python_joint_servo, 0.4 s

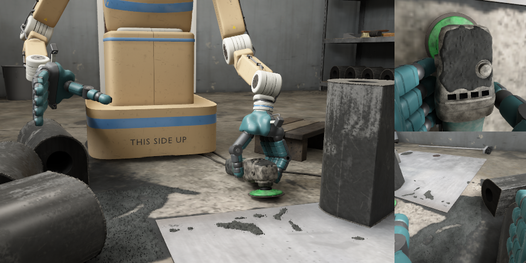R joints -3 30 105 114 -16 -1, 546 -293 267, 88 38 -29, 40 -92 -2, 156, tips 0 -96 181, 43 93 184, 14 93 184, -14 93 184, -43 93 184. L joints 40 14 66 23 -64 95, 630 220 55, 21 -19 -96, 3 -98 20, 72, tips 0 52 181, 43 -46 184, 14 -46 184, -14 -46 184, -43 -46 184. Torso joints 14. Camera 1699 -267 408, -94 27 -20, 27 96 1
right.servo_j([-0.048, 0.516, 1.837, 1.987, -0.278, -0.014])
right.gripper.move(0.156)
right.move_thumb(0.000, -0.096, 0.181)
right.move_index(0.043, 0.093, 0.184)
right.move_middle(0.014, 0.093, 0.184)
right.move_ring(-0.014, 0.093, 0.184)
right.move_little(-0.043, 0.093, 0.184)
left.servo_j([0.694, 0.247, 1.159, 0.408, -1.124, 1.662])
left.gripper.move(0.072)
left.move_thumb(0.000, 0.052, 0.181)
left.move_index(0.043, -0.046, 0.184)
left.move_middle(0.014, -0.046, 0.184)
left.move_ring(-0.014, -0.046, 0.184)
left.move_little(-0.043, -0.046, 0.184)
torso.move(0.014)

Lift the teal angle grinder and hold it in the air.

left.servo_j([0.693, 0.246, 1.160, 0.406, -1.124, 1.662])
left.gripper.move(0.069)
left.move_thumb(0.000, 0.053, 0.181)
left.move_index(0.043, -0.040, 0.183)
left.move_middle(0.014, -0.050, 0.184)
left.move_ring(-0.014, -0.040, 0.183)
left.move_little(-0.043, -0.040, 0.183)
